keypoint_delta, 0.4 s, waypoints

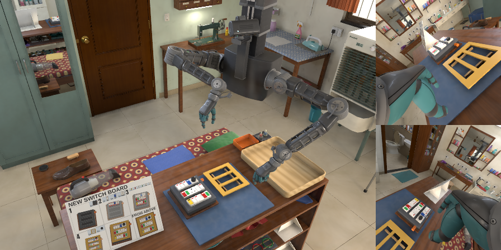R 118 982 1392, 7 99 -9, -76 -1 -65, 34, tips 15 13 124, 15 80 126, 6 44 75, -10 40 66. L 416 1263 1230, 1 100 0, 93 -1 37, 33, tips 15 -13 124, 15 -80 125, 6 -43 74, -10 -40 66. Base. Camera 1380, 0 58 82, 100 0 0

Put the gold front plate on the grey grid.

R527652541515497484503497486i500500500m500500500r500501500 L429531499500500505497499489t500499500i500500500m500500500r500500500 B500500500
